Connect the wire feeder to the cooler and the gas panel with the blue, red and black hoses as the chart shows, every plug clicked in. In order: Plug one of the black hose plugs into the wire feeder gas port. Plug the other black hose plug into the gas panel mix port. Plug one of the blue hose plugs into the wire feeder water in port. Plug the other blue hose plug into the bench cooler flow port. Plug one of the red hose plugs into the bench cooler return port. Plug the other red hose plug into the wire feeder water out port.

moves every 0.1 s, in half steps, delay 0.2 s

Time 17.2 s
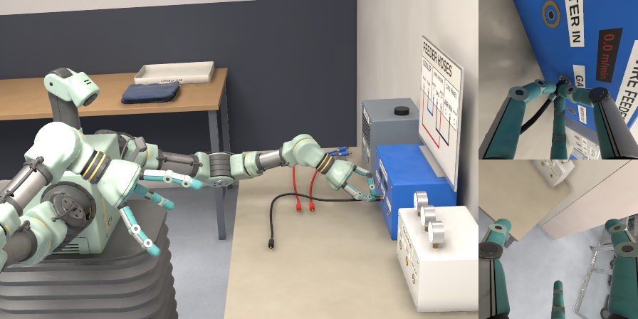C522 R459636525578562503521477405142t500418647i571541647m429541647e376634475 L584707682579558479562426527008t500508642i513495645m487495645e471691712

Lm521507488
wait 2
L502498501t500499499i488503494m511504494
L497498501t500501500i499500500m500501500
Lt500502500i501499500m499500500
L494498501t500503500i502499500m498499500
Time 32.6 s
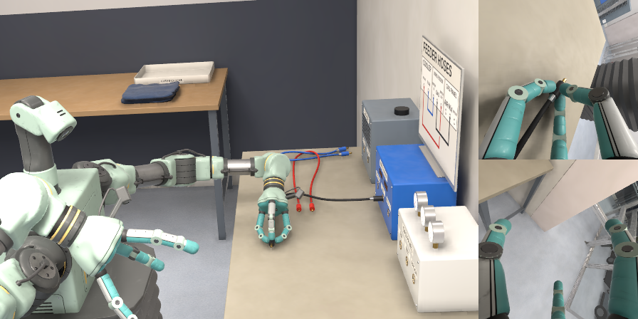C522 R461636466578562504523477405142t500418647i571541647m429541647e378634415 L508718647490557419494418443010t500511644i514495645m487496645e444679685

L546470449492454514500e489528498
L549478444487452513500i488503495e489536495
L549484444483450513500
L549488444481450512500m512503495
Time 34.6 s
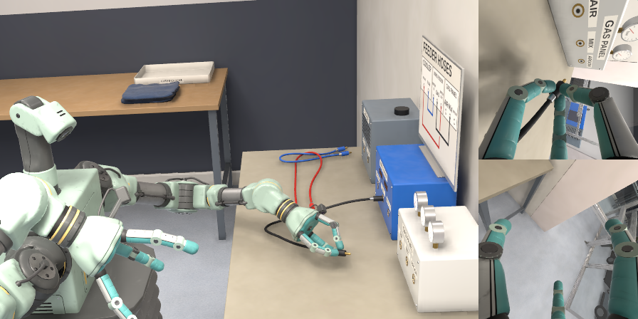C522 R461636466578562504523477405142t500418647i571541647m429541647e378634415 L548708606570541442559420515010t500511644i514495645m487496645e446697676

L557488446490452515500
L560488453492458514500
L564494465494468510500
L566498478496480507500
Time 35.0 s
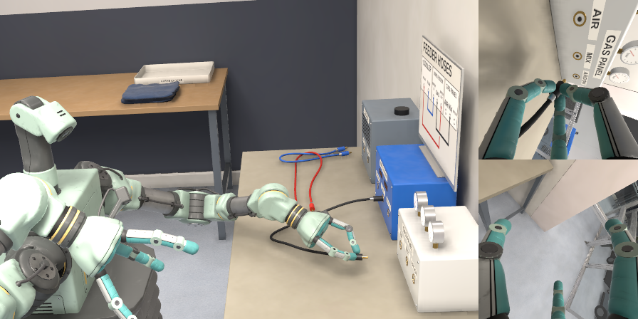C522 R461637466578562504523477405142t500418647i571541647m429541647e378634415 L556707599578544456560426532010t500511644i514495645m487496645e456701665

L564502488i486502493
L557504496m512502494
L539502498
hold
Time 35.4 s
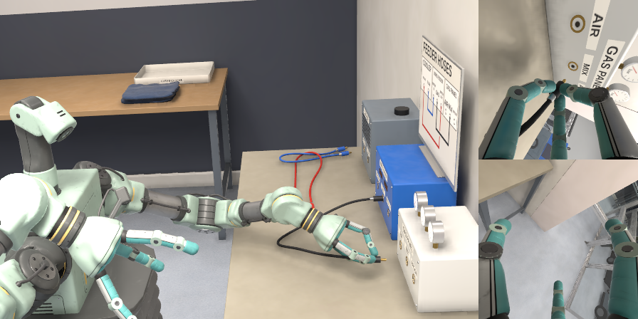C522 R461637466578562504523477405142t500418647i571541647m429541647e378634415 L568707594581547465558430542010t500511644i514495645m487496645e464701654

hold
Li486501493
L499496502
Li486501494
hold
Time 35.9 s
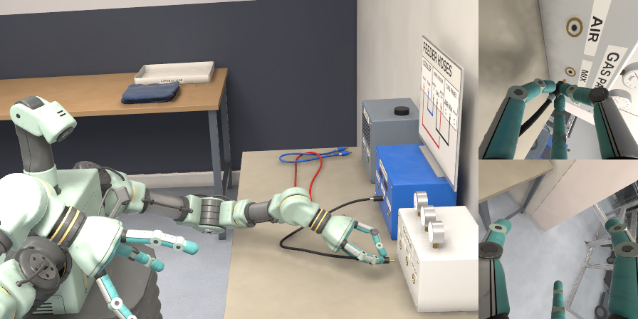C522 R461637466578562504523477405142t500418647i571541647m429541647e378634415 L571707594581547466558430542010t500511644i514495645m487495645e466700650

L503498499500496500500t500496498i481504490m516505491
L512498496499492502500t500492496i477506487m520508488
L524498492499488502500i477507486m521508487
L530498490501486503500
L529498492t500494497i477506486
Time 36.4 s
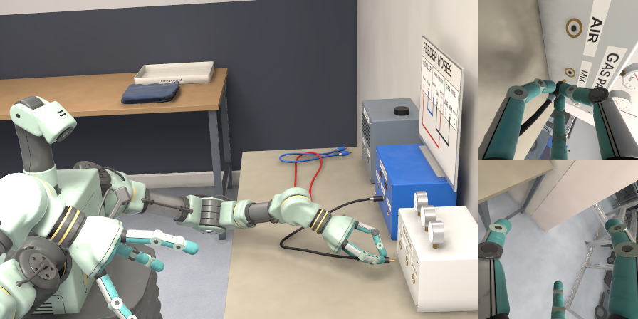C522 R461637466578562504523477405142t500418647i571541647m429541647e378634415 L572707594582547467557430543009t500510644i514495645m488495645e467700649

L525496494502492501500
L520496498
L516496501
L513498501
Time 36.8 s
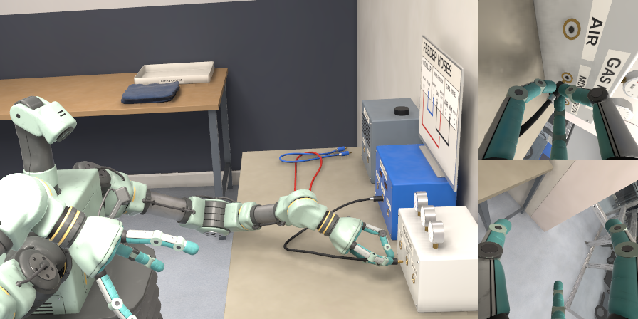C522 R461637466578562504523477405142t500418647i571541647m429541647e378634415 L577707593583548472556431546008t500509644i514495645m488496645e470699645

L513496501
L513496501
L515496502t500495497i476506486
L516498501m521507487
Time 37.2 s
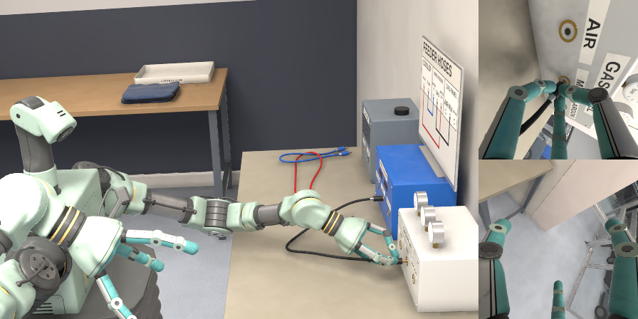C522 R461637466578562504523477405142t500418647i571541647m429541647e378634415 L579707592583548472555431546008t500509644i514495645m488496644e471698642

Li477505487m521507488
hold
Lt500496498
hold
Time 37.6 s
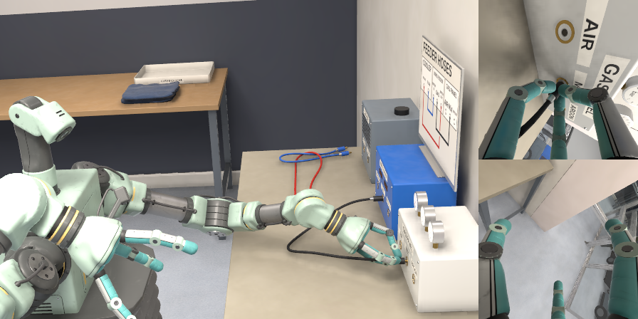C522 R460636466578562504523477405142t500418647i571541647m429541647e378634415 L581707592583548472555431546008t500509643i514495645m488495644e472697641

Li477505486
hold
L503498502t500498499i486505492m513504493
L501498503t500499500i497501499m502501499
L498498503t500501500i501500500m499500500
L496498502498500499500t500503500i502499500m498499500
L494500501
L487500501
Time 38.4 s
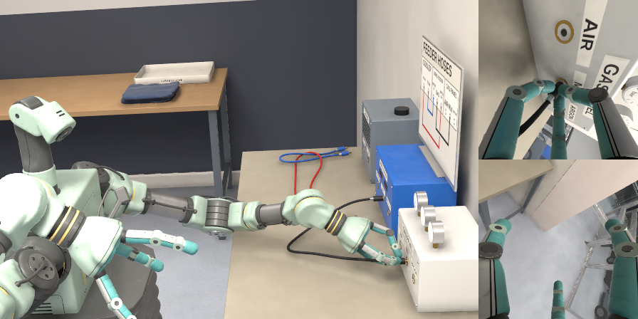C522 R461637466578562504523477405142t500418647i571541647m429541647e378634415 L581707592583548472555431546010t500509643i515494645m487494645e472697641

L481500500
L478502498
L480504497
L485504498i499499500
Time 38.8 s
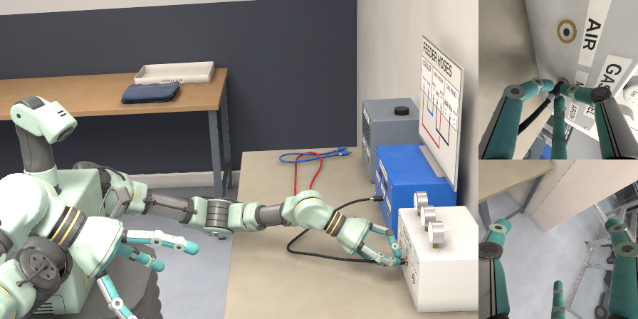C522 R461637466578562504523477405142t500418647i571541647m429541647e378634415 L580708592583548472555431547014t500512643i517494645m486494645e472698642

Li499500500
Li498501500
Lt500506503i498499502m501499502
hold
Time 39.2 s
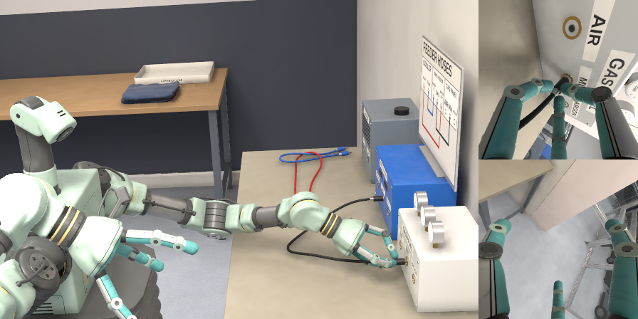C522 R461637466578562504523477405142t500418647i571541647m429541647e378634415 L578708592583548472555431547015t500513644i516493645m486494645e470699643

Li497499501
Li496501500m504501500
Li496502500m504502500
L499496502i496502500m504502500
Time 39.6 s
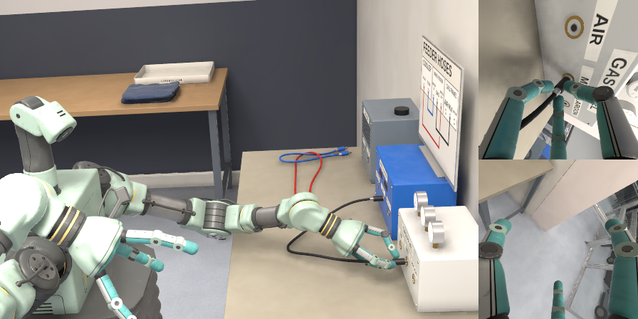C522 R461637466578562504523477405142t500418647i571541647m429541647e378634415 L578709592583548472555431547018t500519647i514492647m486493646e470699643

Li501500500m504502500
Lt500498499i497502498m502501499
Lt500491496i489507493m510506493
Lt500489495i485508492m513508492
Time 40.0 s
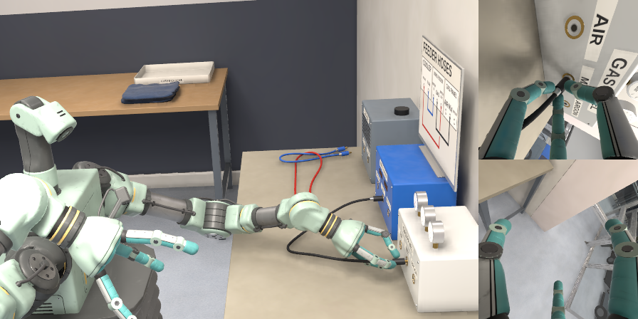C522 R461637466578562504523477405142t500418647i571541647m429541647e378634415 L578709592583548472555431547014t500519647i513493647m490494647e470699643

Lt500489495i485508491m513508491
L503498502t500487494i483510489m515509490
L511498502t500486493i482510488m516510489
L515498502t500485493i481511488m517510488
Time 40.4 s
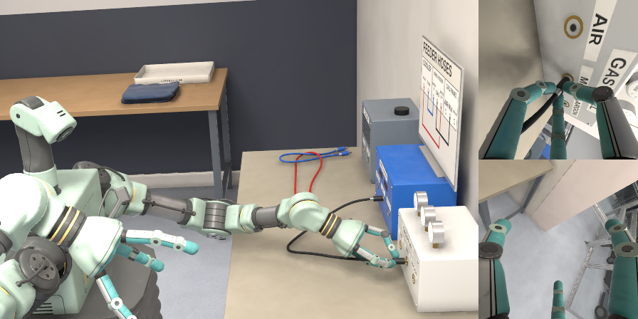C522 R461637466578562504523477405142t500418647i571541647m429541647e378634415 L578708592583548472555431547010t500517646i511494646m492495645e470699643

L521498501t500484492i478512485m519512486
L522498502t500483491i476514483m521514484
L525498502t500483490i475515482m522515483
L528500504
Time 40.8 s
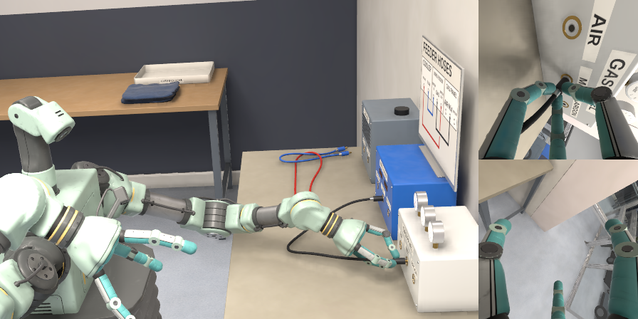C522 R460636466578562504523477405142t500418647i571541647m429541647e378634415 L578708592583548472555431547009t500514645i510493646m493493645e471699642

L529500502
hold
hold
hold
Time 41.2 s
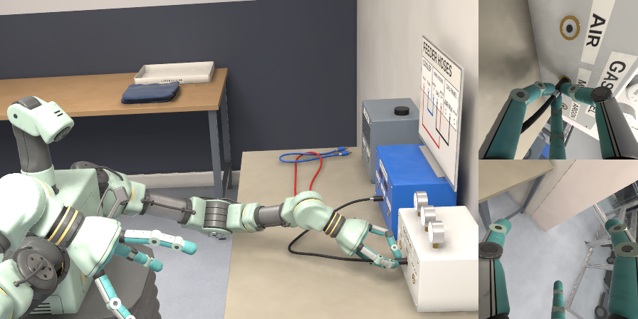C522 R460636466578562504523477405142t500418647i571541647m429541647e378634415 L580708591583548472556431547008t500513644i510492646m493492645e472698641

hold
L510500504
L497500505
L492500505
Lt500485492
Lt500490495i483511488m515511489
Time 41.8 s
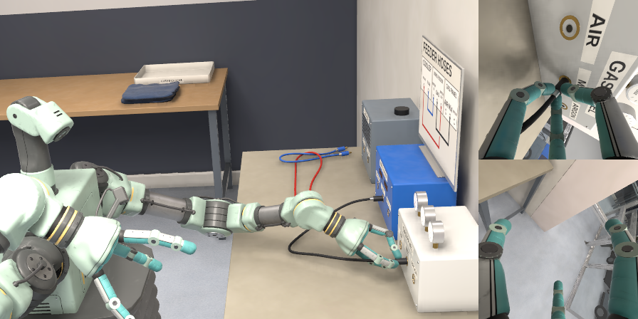C522 R460636466578562504523477405142t500418647i571541647m429541647e378634415 L580708591583548472556431546008t500513644i510492646m493492645e472698641

Lt500500499i497503497m500503498
Lt500507502i507497501m490496502
Lt500507502i509495501m488495502
Lt500507502i509495501m488495502
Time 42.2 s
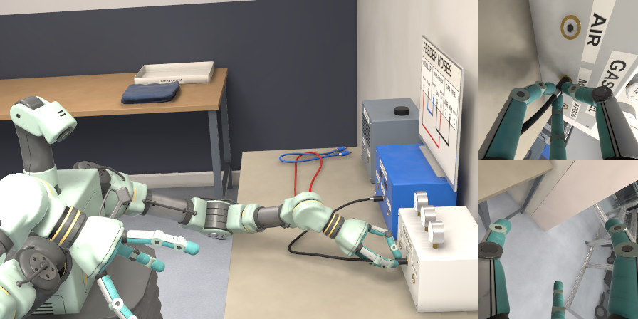C522 R461637466578562504523477405142t500418647i571541647m429541647e378634415 L579708591583548472555431547009t500515645i511493646m492494645e471699642

Lt500503501i505497501m494497501
Li501499500m499499500
hold
Lt500499500i499501500
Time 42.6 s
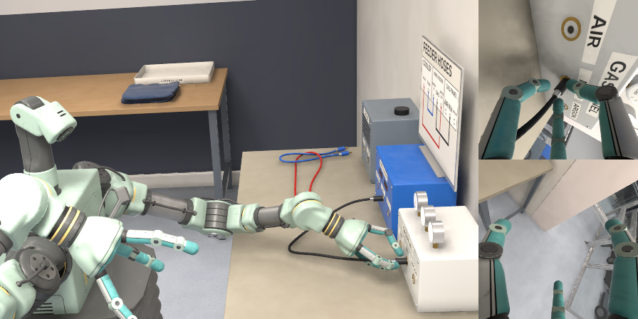C522 R461637466578562504523477405142t500418647i571541647m429541647e378634415 L580708592583548472555431547030t500523647i520489647m480489647e471699642

L495494504
L488480511
L477466518
L455448515e491478544
L436440507e490458565
L428444498e493442571
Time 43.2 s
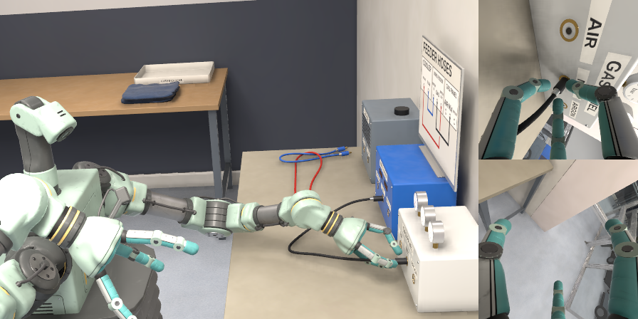C522 R461637466578562504523477405142t500418647i571541647m429541647e378634415 L578707593583548472555431547028t500522647i519489647m481488647e471698643

L434454492e494438567
L452474494e497450546
hold
L488494500
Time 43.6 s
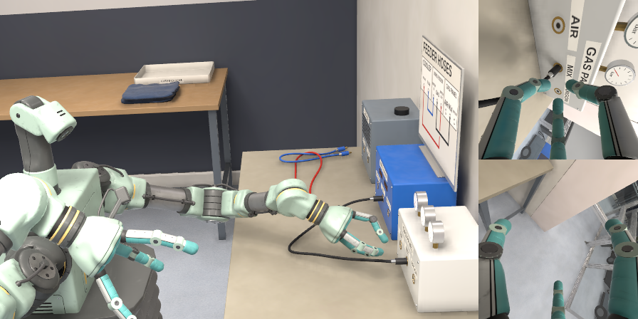C522 R461637466578562504523477405142t500418647i571541647m429541647e378634415 L569699593584547472555431547028t500522647i519489647m481488647e469692653

hold
hold
hold
hold
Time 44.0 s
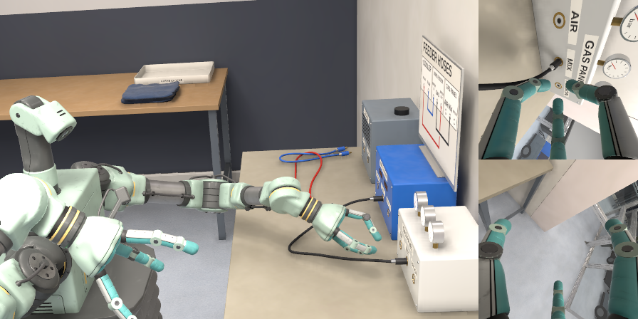C522 R461637466578562504523477405142t500418647i571541647m429541647e378634415 L566697592583548472555431547028t500522647i519489647m481488647e469688657

hold
L498496503
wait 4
L486494522504498500500
L472492544508498503500
L453488575514496504500
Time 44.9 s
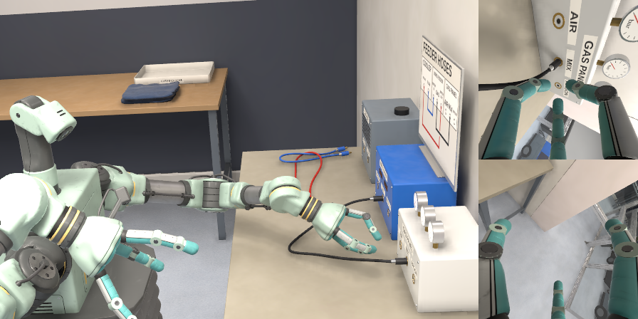C522 R461637466578562504523477405142t500418647i571541647m429541647e378634415 L566697593583548472555431547028t500522647i519489647m481488647e469688657

L438484598517496506500
L426482614520494506500
L421482623522494507500
L419482626522494507500
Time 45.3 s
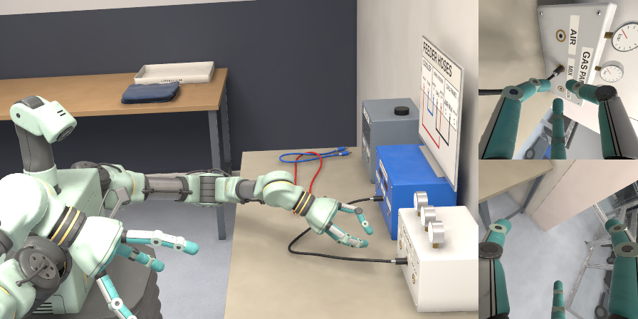C522 R461637466578562504523477405142t500418647i571541647m429541647e378634415 L561696601583550476555429544028t500522647i519489647m481488647e465685664

L420480627524494508500
L422480624522494507500
L427482617522494507500
L437484597517496506500
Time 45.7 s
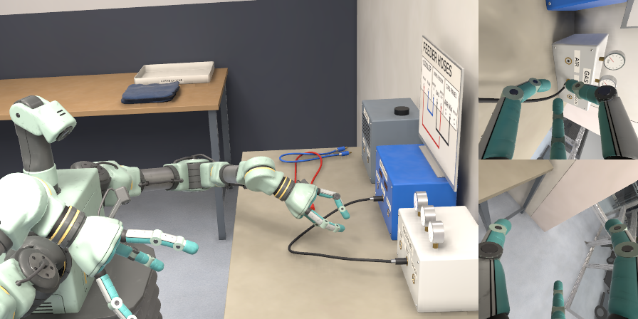C522 R461636466578562504523477405142t500418647i571541647m429541647e378634415 L551694617582555484556427538028t500522647i519489647m481488647e454679678

L451488575513496506500
L469492546510498504500
L482494524
hold
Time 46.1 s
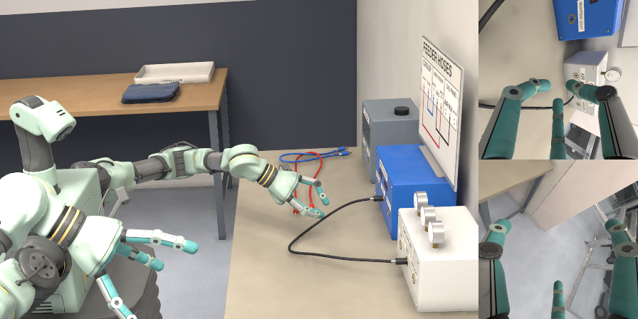C522 R461636466578562504523477405142t500418647i571541647m429541647e378634415 L539692635581559492558425531028t500522647i519489647m481488647e443673688

hold
hold
hold
B501504500
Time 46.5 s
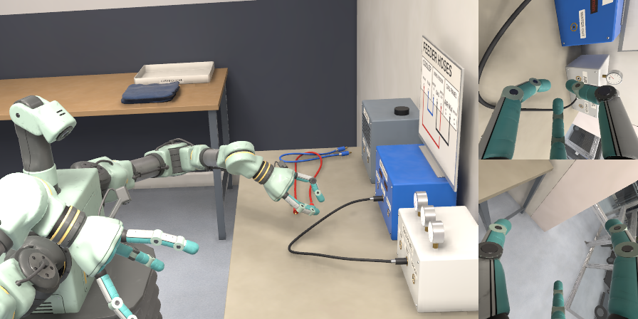C522 R461637466578562504523477405142t500418647i571541647m429541647e378634415 L538691639580560494558424530028t500522647i519489647m481488647e441672689

B502512500
B503522500
B504531499
B506539499
B507547499
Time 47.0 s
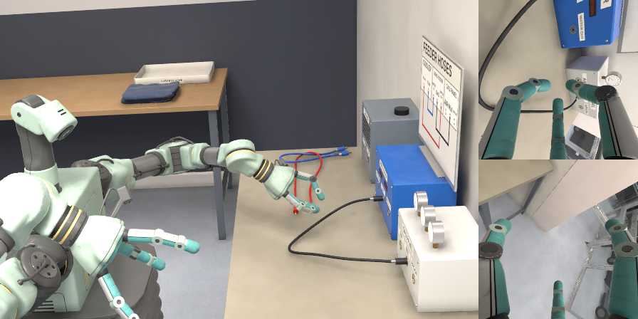C522 R461637467578562504523478405142t500418647i571541647m429541647e379634419 L538691640580560495558424529028t500522647i519489647m481488647e442672693

B508555500
B508561500
B509566500
B510570499
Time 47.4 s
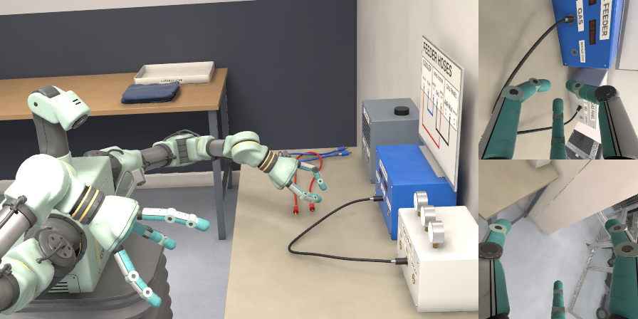C522 R464637485578562504523477405142t500418647i571541647m429541647e382633437 L541691657580560494558424530028t500522647i519489647m481488647e445672711

B511574499
B511575499
B511576500
B511576499
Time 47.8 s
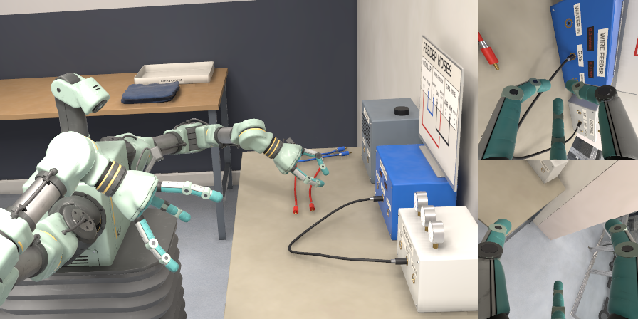C522 R469637511578562504522477405142t500418647i571541647m429541647e386634464 L546691683580560494558424530028t500522647i519489647m481488647e451672738

B511574499
B510571499
B509567500
B509562500
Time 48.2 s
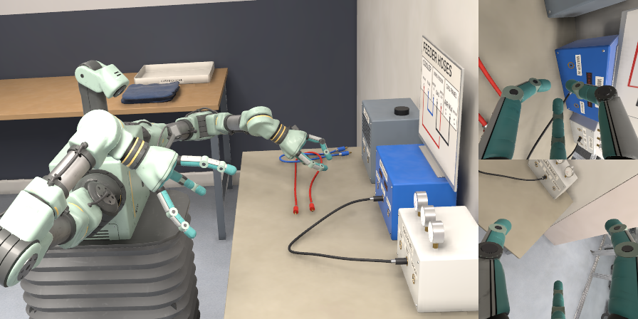C522 R475636541578562503522477405142t500418647i571541647m429541647e392634494 L552691713580560494559425529028t500522647i519489647m481488647e457672767

B508556500
B507549499
B506541499
B505533499
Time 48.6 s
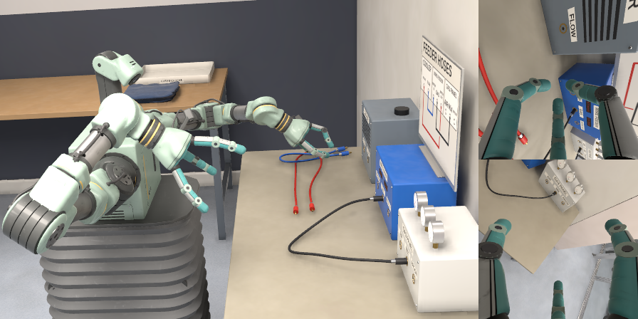C522 R480636570578562503522477405142t500418647i571541647m429541647e397634518 L558691742580560494559425530028t500522647i519489647m481488647e461672792

B504524500
B502515500
hold
hold
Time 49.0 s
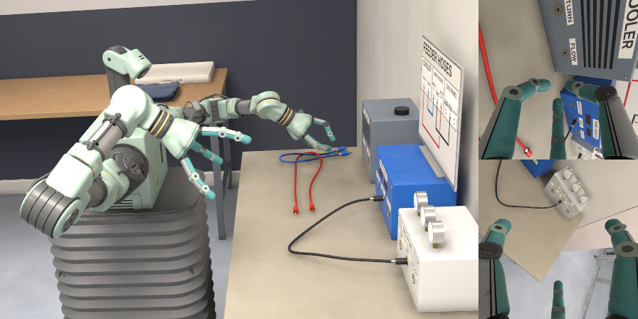C522 R482636583578562503522477405142t500418647i571541647m429541647e399634532 L561691754580560494559425529028t500522647i519489647m481488647e465672806

hold
hold
hold
L500500504
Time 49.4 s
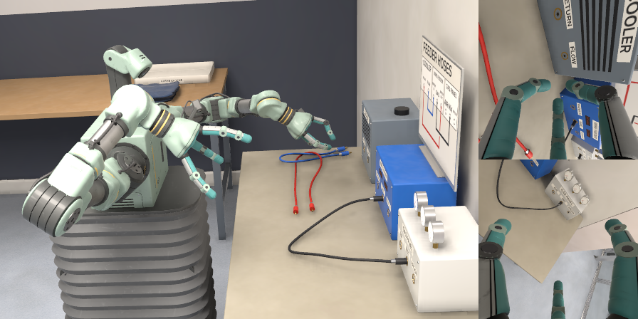C522 R483636584578562503522477405142t500418647i571541647m429541647e400634534 L561691756580560494559424529028t500522647i519489647m481488647e465672808

hold
hold
hold
L501498522503498502500
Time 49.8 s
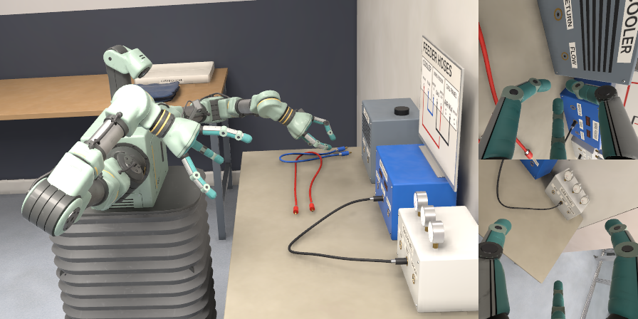C522 R483636585578562503522477405142t500418647i571541647m429541647e399634534 L561691756580560494559425529028t500522647i519489647m481488647e465672808

L504500547507498504500
L507500582512496507500
L510502608516494508500
L514504629520494510500
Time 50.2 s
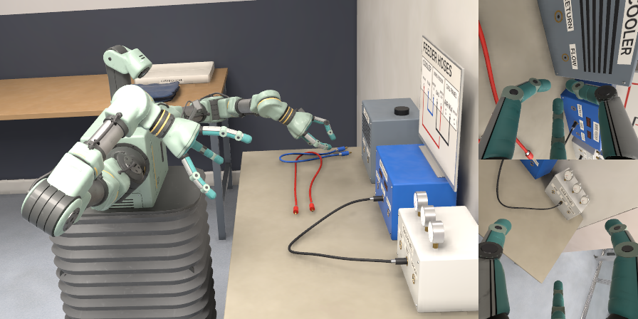C522 R483637584578562503522477405142t500418647i571541647m429541647e399634534 L561691758580560495559425529028t500522647i519489647m481488647e464671808

L514510639521492511500
L514522643520492513500
L514534639520492513500
L513546633518494513500
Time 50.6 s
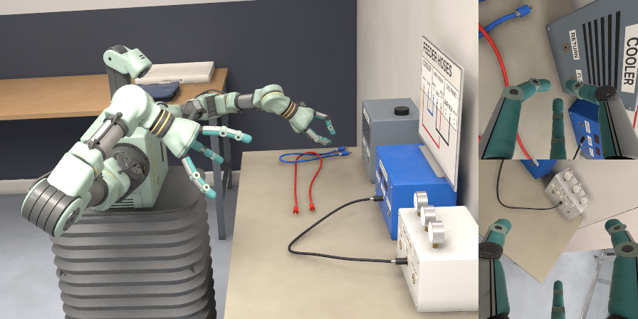C522 R483636584578562503522477405142t500418647i571541647m429541647e399634534 L563692773577564501562425524028t500522647i519489647m481488647e460669811

L512552621518494513500
L508546600514494511500
L505536574512496507500
L502522546
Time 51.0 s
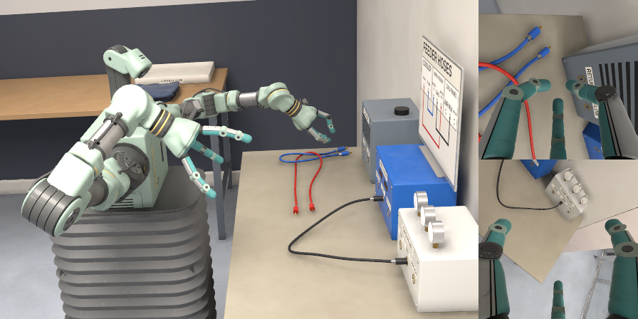C522 R483636585578562503522477405142t500418647i571541647m429541647e399634534 L566699796571569512567428519028t500522647i519489647m481488647e457668812

hold
hold
hold
hold
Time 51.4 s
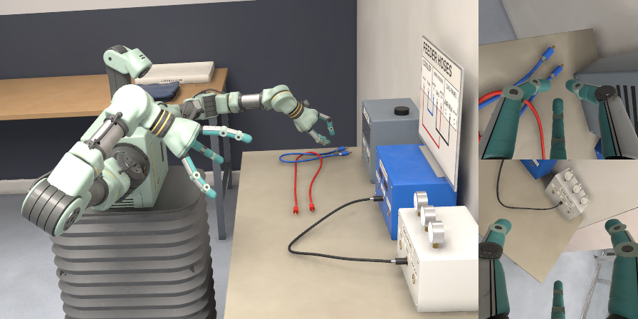C522 R483636585578562503522477405142t500418647i571541647m429541647e399634534 L566704806569571516569429516028t500522647i519489647m481488647e457669812

L515506502497498508500
L532514506495496516500
L557526507493494526500
L572536510492494535500
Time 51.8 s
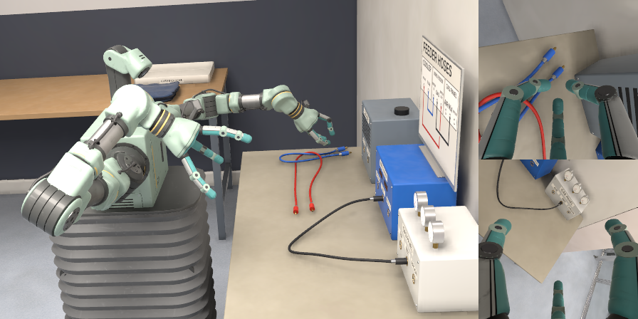C522 R483636585578562503522477405142t500418647i571541647m429541647e399634534 L566704806569571516569430516028t500522647i519489647m481488647e458669812

L576540507492494535500
L567540506493496531500
L546538503494496520500
L525538502498498511500
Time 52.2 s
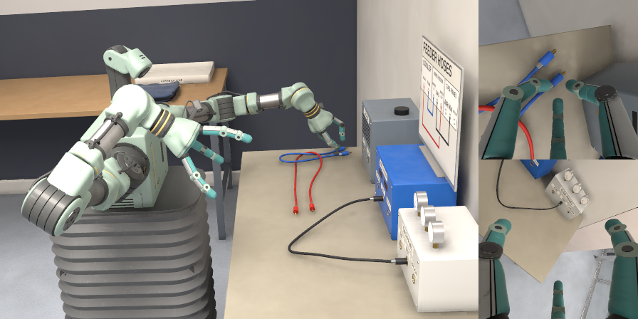C522 R483636585578562503522477405142t500418647i571541647m429541647e399634534 L577711808554583515580444522028t500522647i519489647m481488647e473670803

L513528494502504501500
L507520485503512492500
L503510480503514483500
L499506483505514473500
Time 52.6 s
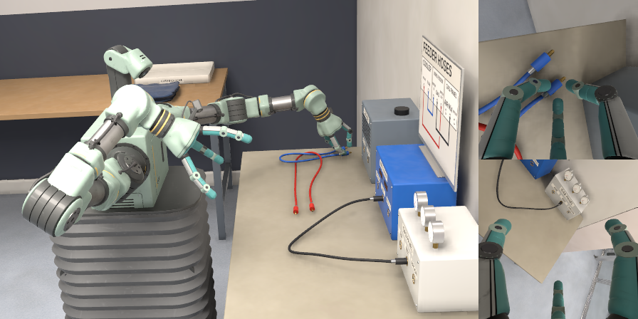C522 R483636584578562503522477405142t500418647i571541647m429541647e399634534 L582716808549586513583449523028t500522647i519489647m481488647e483670794

L496502488509508463500
L492502495509506456500
L490500496510502454500
L489500498509502456500
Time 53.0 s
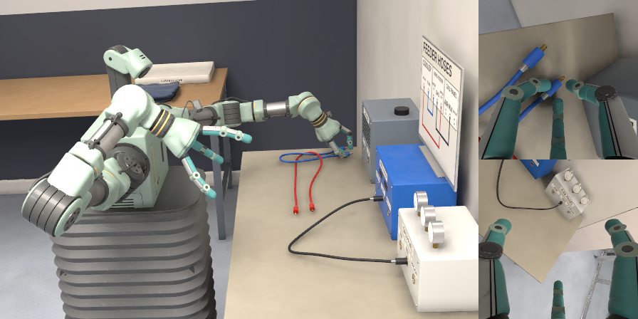C522 R483636584578562503522477405142t500418647i571541647m429541647e399634534 L583718806561578513577438516028t500522647i519489647m481488647e478674798

L492504497506502464500
L494508499504502474500
L495516497502500482500
L496518500501500487500
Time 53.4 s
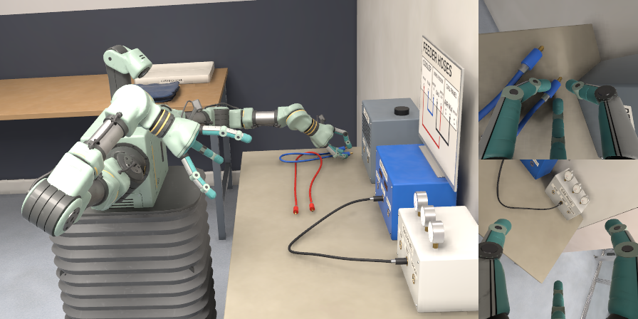C522 R483636585578562503522477405142t500418647i571541647m429541647e399634534 L582718805576563515562422512028t500522647i519489647m481488647e468680804

L497516498
hold
Li500497500
Lt500495500i496499501m503499501
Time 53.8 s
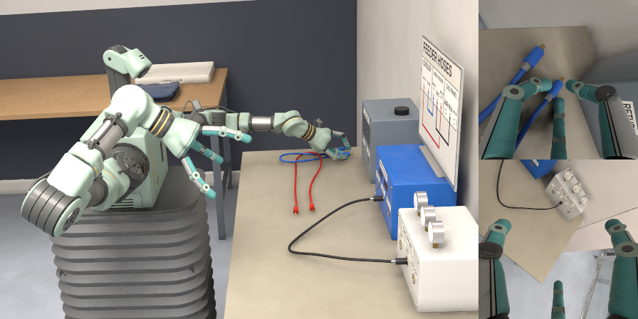C522 R483636584578562503522477405142t500418647i571541647m429541647e399634534 L582719805581557516556418511026t500522647i519492646m481492646e465683805

Li495499501m504499501
Lt500495500i496499501m504499501
Lt500495500i495500500m504500501
L497506501t500498499i497499499m502498500
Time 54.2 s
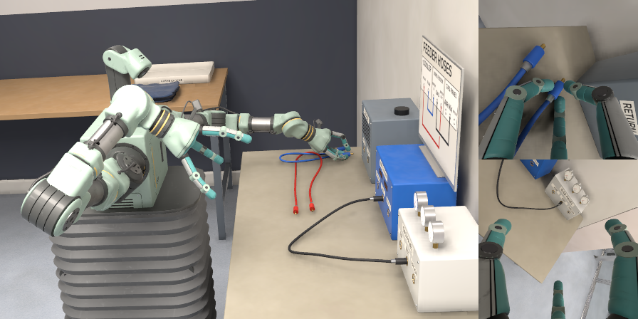C522 R483637584578562503522477405142t500418647i571541647m429541647e400634534 L582720805581557516556418511019t500517647i516494646m484493646e464683805

Lt500496497i493501497m506500497
Lt500494496i490503495m509502495
Lt500494497i489503495m510503495
Lm510502496
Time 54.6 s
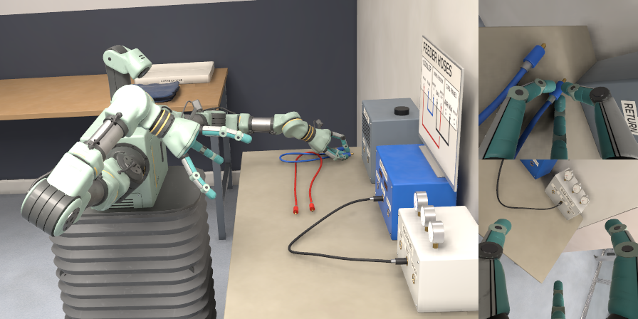C522 R483636584578562503522477405142t500418647i571541647m429541647e399634534 L582720805581557516556418511012t500513645i514495646m486495645e464684805

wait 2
L498488499i489502495m511502495
L496474495t500496498
L492462479496502500500i488503495e497480508
L487454461492504497500
